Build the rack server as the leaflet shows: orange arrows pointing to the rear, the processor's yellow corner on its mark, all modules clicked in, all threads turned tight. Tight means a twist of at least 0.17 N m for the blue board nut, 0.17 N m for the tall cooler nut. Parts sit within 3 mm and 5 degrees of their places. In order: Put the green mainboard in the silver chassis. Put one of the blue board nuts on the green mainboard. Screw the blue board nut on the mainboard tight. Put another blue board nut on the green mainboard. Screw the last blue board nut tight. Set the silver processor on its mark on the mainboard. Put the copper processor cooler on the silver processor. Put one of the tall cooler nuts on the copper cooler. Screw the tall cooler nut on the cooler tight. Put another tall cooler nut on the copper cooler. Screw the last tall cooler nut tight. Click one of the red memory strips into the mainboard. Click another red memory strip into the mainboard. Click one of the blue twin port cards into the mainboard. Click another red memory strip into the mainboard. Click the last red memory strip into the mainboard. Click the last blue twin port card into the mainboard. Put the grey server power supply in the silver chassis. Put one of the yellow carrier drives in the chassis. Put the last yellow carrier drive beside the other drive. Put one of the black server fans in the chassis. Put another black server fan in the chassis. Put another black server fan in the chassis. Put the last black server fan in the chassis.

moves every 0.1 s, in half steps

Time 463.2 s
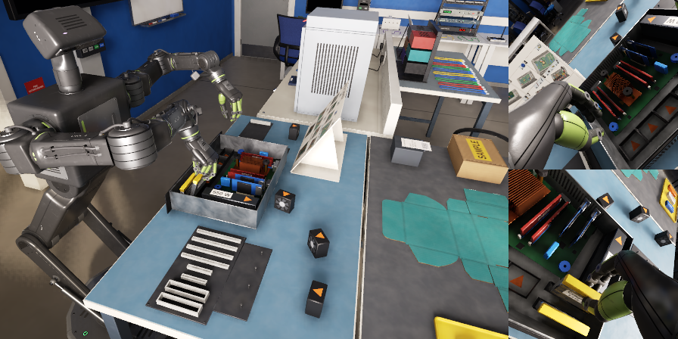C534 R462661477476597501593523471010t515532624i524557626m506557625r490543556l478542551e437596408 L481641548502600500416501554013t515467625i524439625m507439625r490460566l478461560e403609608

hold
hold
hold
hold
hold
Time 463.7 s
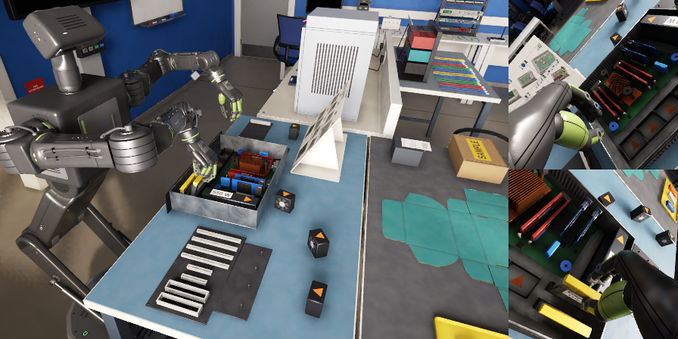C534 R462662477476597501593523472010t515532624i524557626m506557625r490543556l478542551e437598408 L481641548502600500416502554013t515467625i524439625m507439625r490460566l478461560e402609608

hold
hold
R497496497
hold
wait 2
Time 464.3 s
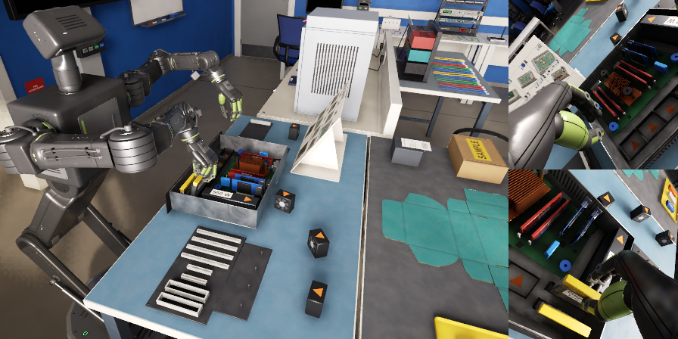C534 R462662476476597501593523472010t515532624i524557626m506557625r490543556l478542551e437597408 L481641548502600500416502554013t515467625i524439625m507439625r490460566l478461560e403609608

R497502499502502499500
R497506499
R497508497
R497508499
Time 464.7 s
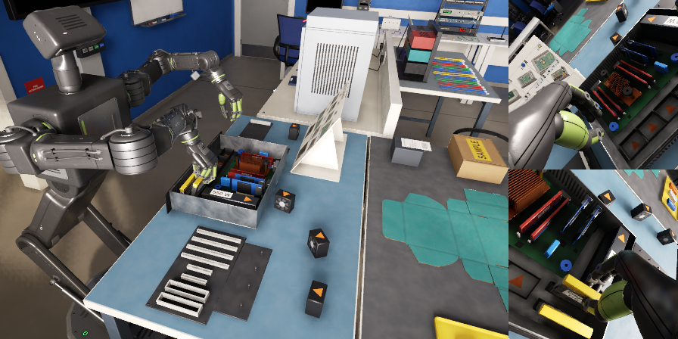C534 R462664476477597502593523471010t515532624i524557626m506557625r490543556l478542551e437598407 L481641548502600500416502554013t515467625i524439625m507439625r490460566l478461560e403609608

R497506499500502500500
R500502500
R503498501
R505498503e504518505
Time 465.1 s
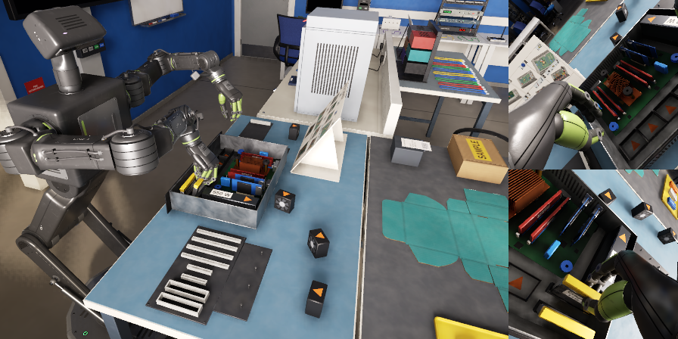C534 R462665477477597502593523470010t515532624i524557626m506557625r490543556l478542551e437599408 L481641548502600500416502554013t515467625i524439625m507439625r490460566l478461560e403609608

R501498504501500496500e504522505
R497500503500500492500e504520505
R491498505495498485500e504518511
R485498505493498479500e504520513
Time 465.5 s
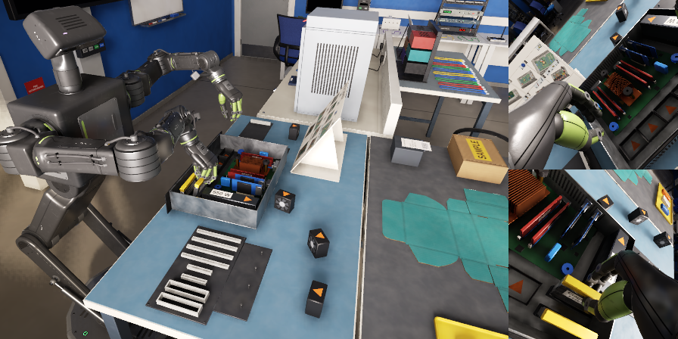C534 R462665478485599500594515471010t515532624i524557626m506557625r490543556l478542551e438604409 L481641548502600500416501554013t515467625i524439625m507439625r490460566l478461560e402609608

R480500504495500478500e504516511
R482500502496500480500e504518511
R482506497499500484500e502524506
R486506496502500487500e501524497
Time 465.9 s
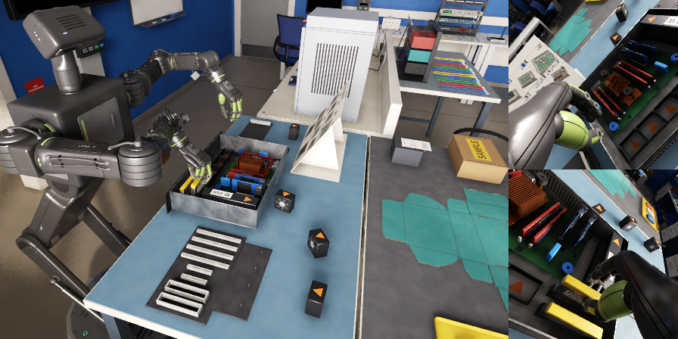C534 R459666478498600498596501471010t515532624i524557626m506557625r490543556l478542551e439608410 L481641548502600500416502554013t515467625i524439625m507439625r490460566l478461560e403609608

R490506495504500492500
R492502496
R495502497502502499500
hold
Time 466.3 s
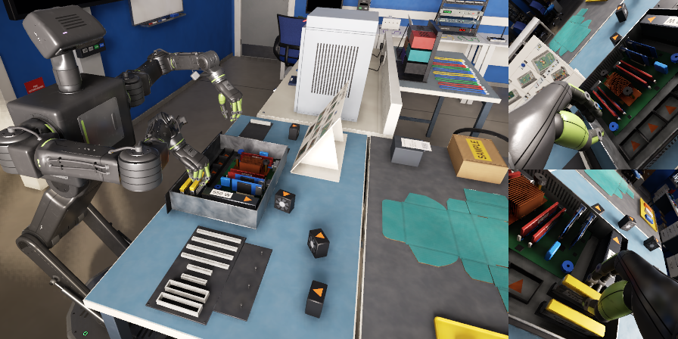C534 R458667478501600500595499470010t515532624i524557626m506557625r490543556l478542551e439611409 L481641548502600500416502554013t515467625i524439625m507439625r490460566l478461560e402608608

hold
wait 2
R497500497t503520493i498489495m499490495
R497506497t503521492i498488495e499522498
R497512499t503522492m499489495e499530498
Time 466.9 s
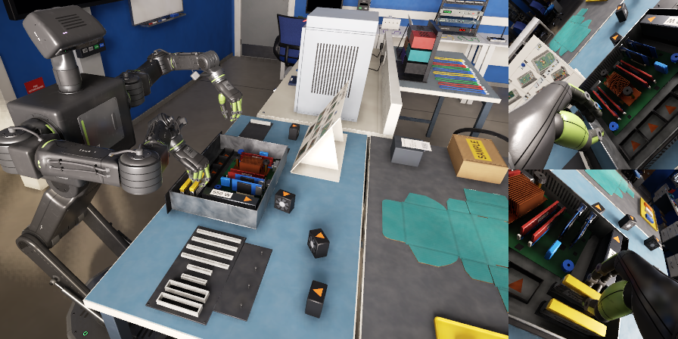C534 R458669478501600500595499470010t515532624i524557625m506557625r490543556l478542551e438613409 L481641548502600500416502554013t515467625i524439625m507439625r490460566l478461560e402608608

R497514499e499530503
R497512497
R497512497
hold
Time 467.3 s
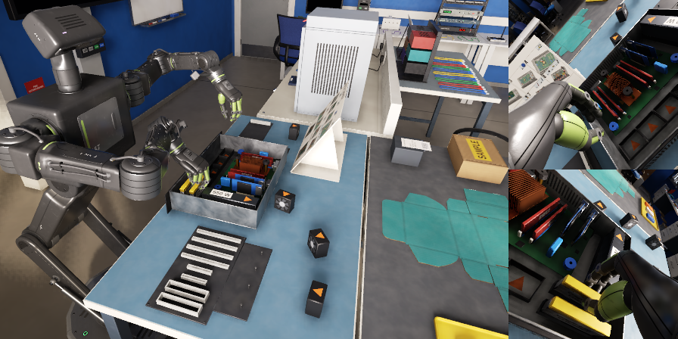C534 R458671478502600500595498470009t515532624i524556625m505556624r490543556l478542551e438617408 L481641548502600500416502554013t515467625i524439625m507439625r490460566l478461560e402608608

R499508498500500500500
hold
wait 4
Rt501512497i499494498m500495498
Rt501500500i500499500m500499500
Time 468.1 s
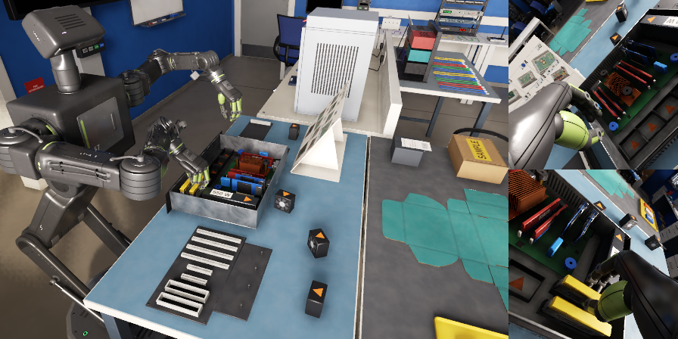C534 R458671478502600500595498470010t515531624i524556625m505556624r490543556l478542551e438617409 L481641548502600500416502554013t515467625i524439625m507439625r490460566l478461560e402608608

Rt500498500i500502500m500502500
Rt500496500i500505500m500505500
Rt500497499i500505499m500506500
Ri500504500
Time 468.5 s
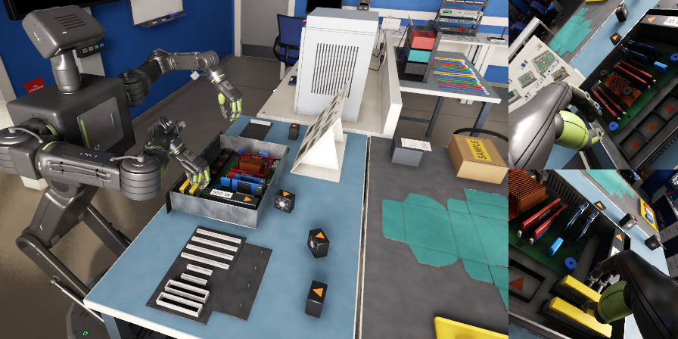C534 R458671478502600500595498470015t515528624i524560625m505556623r490543556l478542551e438617409 L481641548502600500416502554013t515467625i524439625m507439625r490460566l478461560e402608608

Rt500497499m500507501
Rt500497501m500508502
R501504496t500496501m500509502
R501502496t500495501
R501500496m500510503
R501494496t500494501m500511503
